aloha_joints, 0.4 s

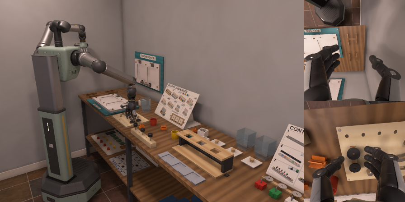R joints 89 128 -118 101 -61 -1 3, 93 -650 878, 3 4 -100, 53 84 5, 51, tips 0 -35 145, 23 33 146, 0 33 146, -23 33 146. L joints 139 18 -133 82 -76 49 12, 577 191 1272, -1 0 -100, 63 77 -1, 76, tips 0 48 145, 23 -46 147, 0 -46 146, -23 -46 147. Torso joints 822. Base. Camera -1442 -1523 1619, 86 39 -32, 41 -91 0
[2.433, 0.318, -2.325, 1.425, -1.324, 0.864, 0.207, 0.60, 0.000, 0.048, 0.145, 0.023, -0.046, 0.147, 0.000, -0.046, 0.146, -0.023, -0.046, 0.147, 1.549, 2.239, -2.060, 1.754, -1.058, -0.025, 0.055, 0.40, 0.000, -0.035, 0.145, 0.023, 0.033, 0.146, 0.000, 0.033, 0.146, -0.023, 0.033, 0.146, 0.822, 0.000, 0.000, 0.000]

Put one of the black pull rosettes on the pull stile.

[2.434, 0.317, -2.326, 1.424, -1.325, 0.865, 0.206, 0.61, 0.000, 0.048, 0.144, 0.023, -0.046, 0.147, 0.000, -0.046, 0.146, -0.023, -0.046, 0.147, 1.589, 2.204, -2.157, 1.706, -0.994, -0.034, 0.044, 0.40, 0.000, -0.035, 0.145, 0.023, 0.033, 0.146, 0.000, 0.033, 0.146, -0.023, 0.032, 0.146, 0.822, 0.000, 0.000, 0.000]
